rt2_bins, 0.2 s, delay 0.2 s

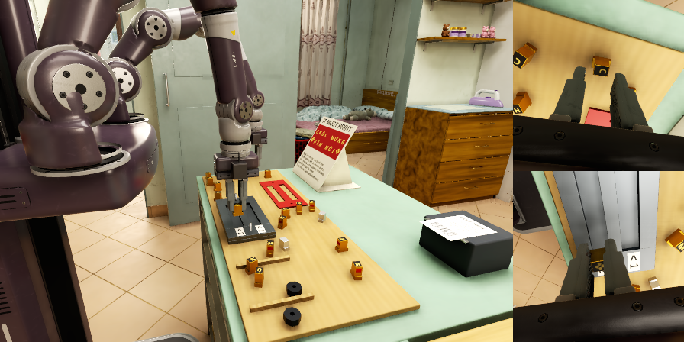R 322 -41 76, -1 -1 -100, 100 1 -1, 17. L 449 309 63, -1 0 -100, 100 9 -1, 31. Base. Camera 204 -662 375, 25 91 -32, 97 -26 0

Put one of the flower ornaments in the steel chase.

0 128 128 127 128 128 128 255 128 128 128 128 128 128 170 128 128 128
